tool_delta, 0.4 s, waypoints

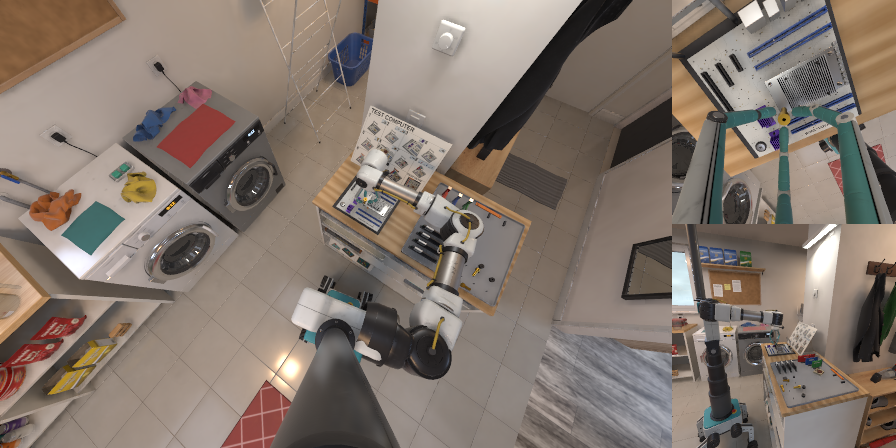R 141 980 508, 0 100 0, -3 0 -100, 29, tips 0 -21 199, 18 10 199, -19 11 199. Base. Camera 1063, 0 93 36, 100 0 0

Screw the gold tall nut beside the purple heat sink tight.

R499500500500499429486t500507500i493496500m507496500 B500500500
